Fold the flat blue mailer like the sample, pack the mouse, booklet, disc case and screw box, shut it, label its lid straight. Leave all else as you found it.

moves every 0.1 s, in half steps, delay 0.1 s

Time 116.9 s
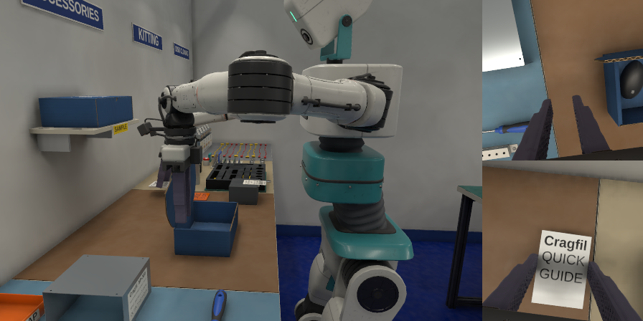C512 R418598590474597503513500599073e509518585 L467574430500600501508499600030e506501366

R571446456e555460567
R588478443e559476561
R598498435499498498500
R602504431
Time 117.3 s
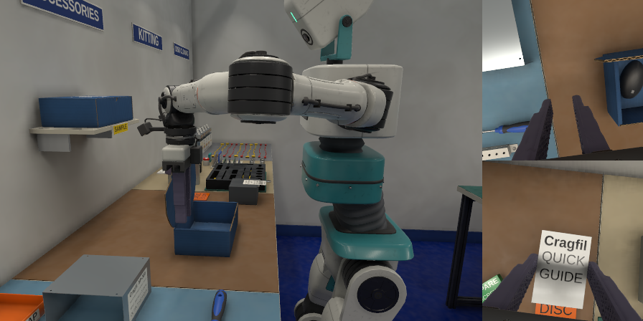C512 R432585580473596504513500599073e521509599 L467574430500600501508499600030e506501366

R604502429499498498500
R604502429
R602502430497498499500
R604502429e528498517
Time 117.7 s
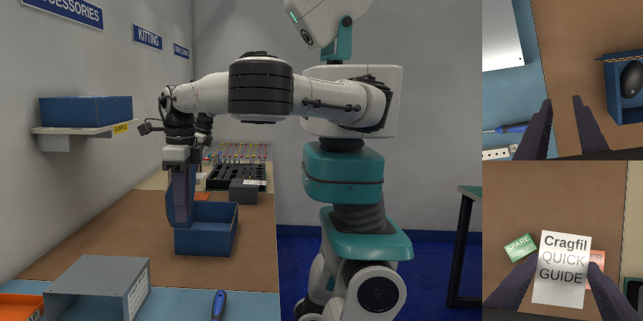C512 R454585565473596504512500599073e532509606 L467574430500600501508499600030e507501366

R600502426499496496500e511496507
R594502420e492498497
R569502406499498498500e459502477
R531502390499498498500e421502451
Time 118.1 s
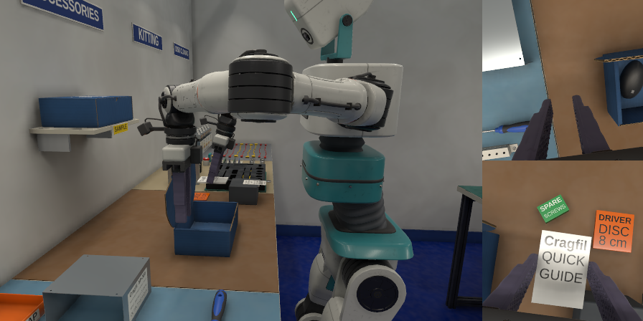C512 R476585548474596503510500599073e535508608 L467574430500600501508499600030e506501366

R502502380499498498500e399500425
R488500376
R484500378
R484500378
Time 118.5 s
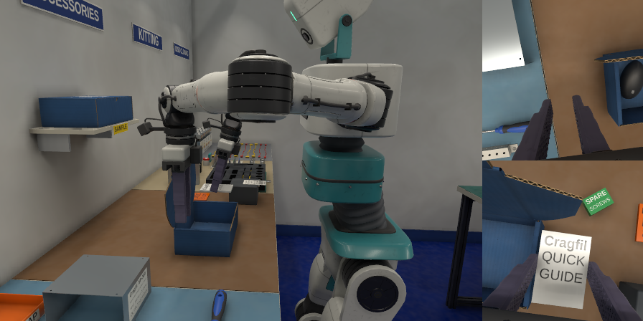C512 R478585523474597503509500600073e515509593 L467574430500600501508499600030e506501366

R486518390
R489550408498498501500e457526416
R493584441
R495608476
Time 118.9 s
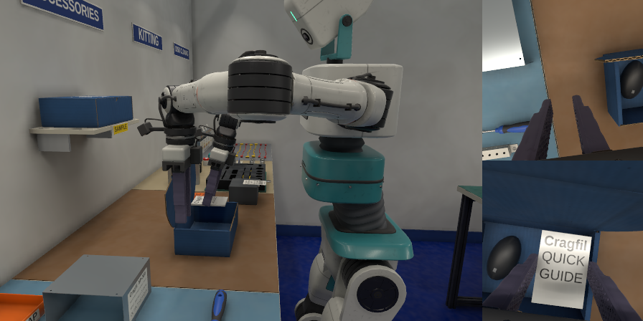C512 R475590499475597503509500600073e501513571 L467575430500600501508499600030e506501366

R499598496
R501560502
R501524502
R501508502
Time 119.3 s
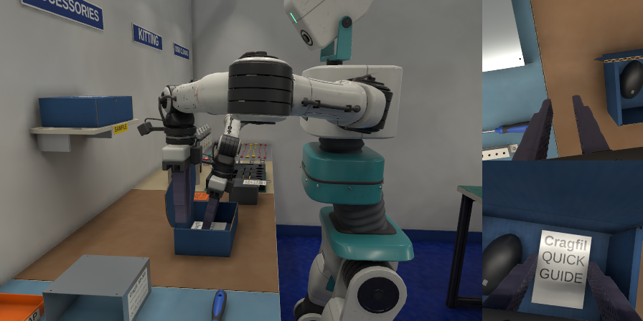C512 R474609495474597502509500600073e500524566 L467574430500600501508499600030e507501366

hold
hold
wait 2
R500500500500500500511
hold
